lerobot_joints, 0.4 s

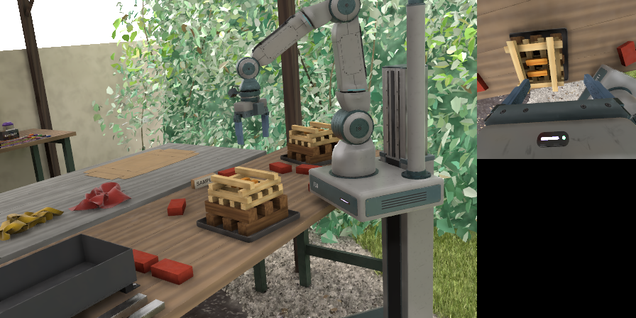R joints 8 -3 -5 126 0 57 50, 383 -73 274, 0 0 -100, -89 -46 0, 110. Torso joints 548. Base. Camera 878 1402 585, -28 -93 -24, -95 30 -9
{"j1.pos": 7.6, "j2.pos": -2.7, "j3.pos": -5.0, "j4.pos": 126.3, "j5.pos": -0.3, "j6.pos": 56.6, "j7.pos": 50.4, "grip.pos": 100, "t1.pos": 547.8, "forward.pos": 0.0, "left.pos": 0.0, "turn_left.pos": 0.0}

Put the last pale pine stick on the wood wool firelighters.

{"j1.pos": 8.0, "j2.pos": -3.3, "j3.pos": -5.4, "j4.pos": 125.8, "j5.pos": -0.5, "j6.pos": 57.9, "j7.pos": 49.6, "grip.pos": 100, "t1.pos": 547.9, "forward.pos": 0.0, "left.pos": 0.0, "turn_left.pos": 0.0}
